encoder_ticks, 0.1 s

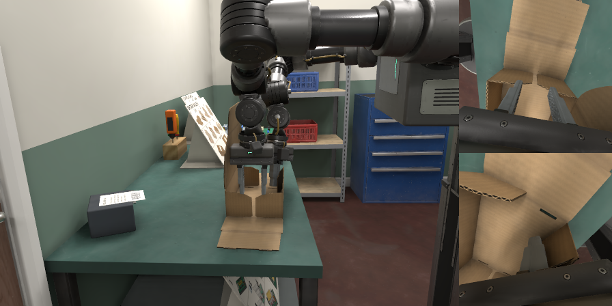R joints 89 15 -120 110 -48 -14 44, 438 -57 37, 6 24 -97, -69 -69 -21, 0. L joints 95 17 -115 106 -66 -2 91, 472 136 85, 0 0 -100, 100 7 0, 46. Torso joints 809. Base. Camera 329 951 396, 24 -94 -24, -97 -23 -4
3066,2213,687,3304,1500,1886,2553,0,3131,2246,741,3259,1292,2030,3088,46,809,0,0,2048

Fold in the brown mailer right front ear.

3065,2208,688,3299,1498,1889,2554,0,3119,2245,735,3245,1300,2026,3076,49,808,0,0,2048
